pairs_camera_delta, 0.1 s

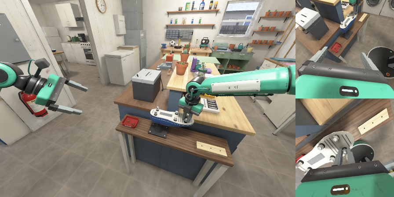R 219 117 594, 0 83 56, 74 38 -56, 15. L -275 5 435, 68 35 64, 16 78 -60, 110. Base. Camera 618, 0 -83 -55

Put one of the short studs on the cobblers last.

R: position x=+0 y=+1 z=+0 rotation rx=-0.1 ry=+23.2 rz=+15.8 grip=-15 | L: position x=+0 y=+0 z=+0 | base forward=+0 left=+0 turn_left=+0.0
